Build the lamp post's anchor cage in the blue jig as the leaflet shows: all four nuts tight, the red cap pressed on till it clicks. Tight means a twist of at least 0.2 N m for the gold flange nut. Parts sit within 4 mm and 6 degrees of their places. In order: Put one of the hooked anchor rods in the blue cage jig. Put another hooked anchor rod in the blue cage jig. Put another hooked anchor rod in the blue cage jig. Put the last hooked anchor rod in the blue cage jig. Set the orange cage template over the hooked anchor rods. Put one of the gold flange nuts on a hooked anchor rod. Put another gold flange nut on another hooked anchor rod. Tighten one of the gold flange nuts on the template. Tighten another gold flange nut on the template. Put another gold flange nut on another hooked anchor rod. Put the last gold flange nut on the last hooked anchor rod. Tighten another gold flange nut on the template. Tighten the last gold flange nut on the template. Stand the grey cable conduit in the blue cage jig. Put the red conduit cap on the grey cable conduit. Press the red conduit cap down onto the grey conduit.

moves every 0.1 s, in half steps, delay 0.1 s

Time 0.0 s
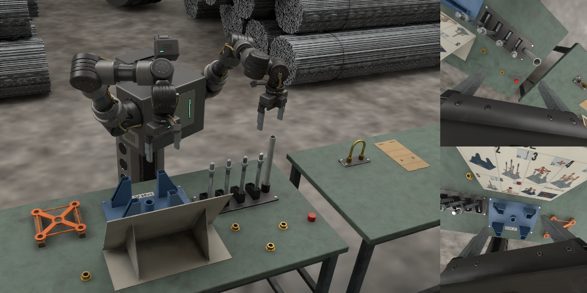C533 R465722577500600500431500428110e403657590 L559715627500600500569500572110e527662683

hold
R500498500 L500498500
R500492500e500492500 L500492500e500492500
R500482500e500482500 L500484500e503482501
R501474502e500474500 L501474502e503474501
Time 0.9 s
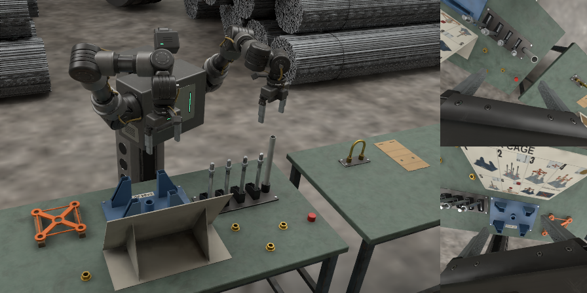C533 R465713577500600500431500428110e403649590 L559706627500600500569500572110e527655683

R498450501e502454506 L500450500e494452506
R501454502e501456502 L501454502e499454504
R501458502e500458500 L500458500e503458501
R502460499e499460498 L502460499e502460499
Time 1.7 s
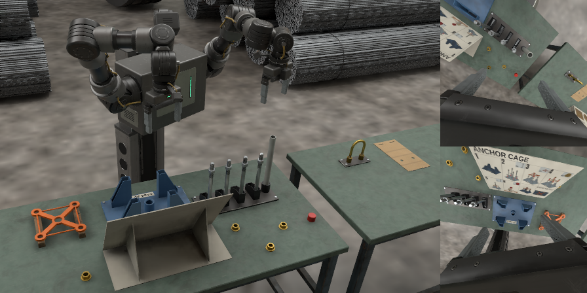C533 R465693577500600500431500428110e403630591 L559687627500600500569500572110e526635683

R500458500e499458498 L501456502e501458497
R499456498e500456500 L499456498e501456502
R500454500e501454502 L499454498e499454503
R501454502e501456502 L500454500e501456502
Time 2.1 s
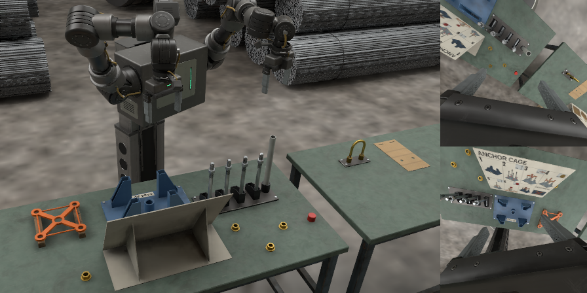C533 R465683576500600500431500428110e403620591 L559677627500600500569500572110e526626683

R501458502e500458500 L499458503e501460497
R500458500e500458500 L501458502e500458500
R500456500e500458500 L500456500e501456502
R500456500e500456500 L500456500e501456502
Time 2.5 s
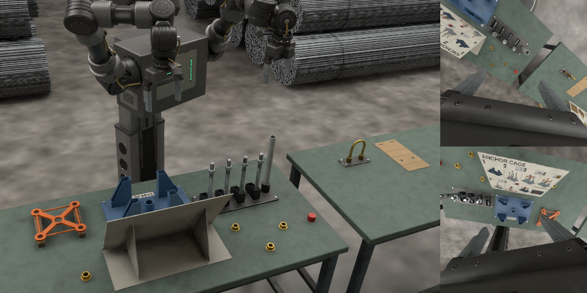C533 R465674577500600500431500428110e403611591 L559667627500600500569500572110e526616683

R500456500e500458500 L500456500e500458500
R500456500e500458500 L500456500e499458498
R501456502e500456500 L500456500e500456500
R500456500e500456500 L500456500e501456502
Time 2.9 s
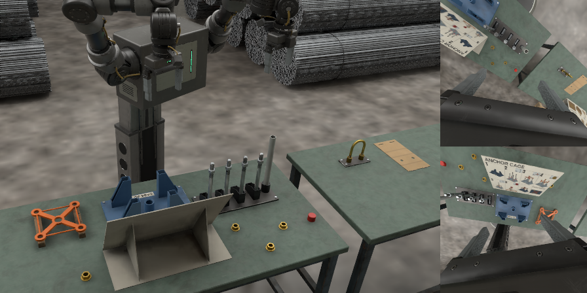C533 R465664577500600500431500428110e403601591 L559658627500600500569500572110e526606683

R500458500e500458500 L501458502e501460497
R498458501e500460500 L501458502e500460500
R500458500e500458500 L500458500e501458502
R500458500e500458500 L500458500e500458500
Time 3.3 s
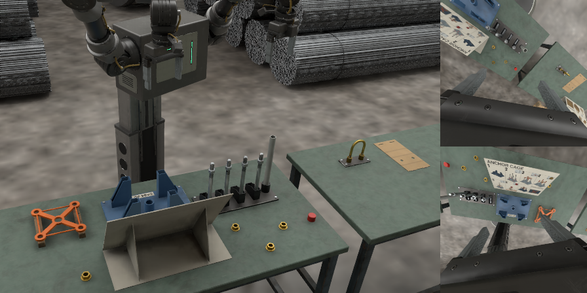C533 R465655576500600500431500428110e403592591 L559648627500600500569500572110e526597683

R501458502e500458500 L500458500e499460498
R501462502e499460498 L500462500e501466491
R500470500e497464492 L500470500e508468493
R500478500e497474492 L500478500e510472499
